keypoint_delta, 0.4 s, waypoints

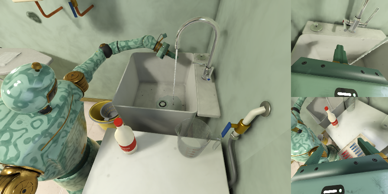R -289 277 -94, 37 69 63, 77 15 -62, 110. L 147 547 798, 84 45 -31, -36 2 -93, 0. Camera 1447, -7 75 65, 100 10 0

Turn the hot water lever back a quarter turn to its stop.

R500500500 L552538466507475492508475492
